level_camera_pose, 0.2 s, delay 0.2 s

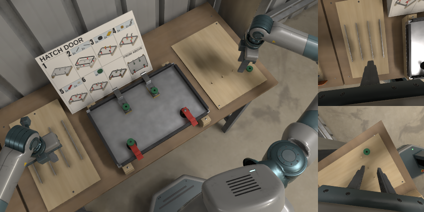R 362 1089 632, -1 100 -1, -14 -1 -99, 44. L -384 1032 207, 0 100 0, 85 0 53, 0. Base. Camera 1169, 0 93 37, 100 0 0
R590772408499600499486499401044 L404758302500600500585500553000 B500500500

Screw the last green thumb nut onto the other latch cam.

R606780413500600500511500401044
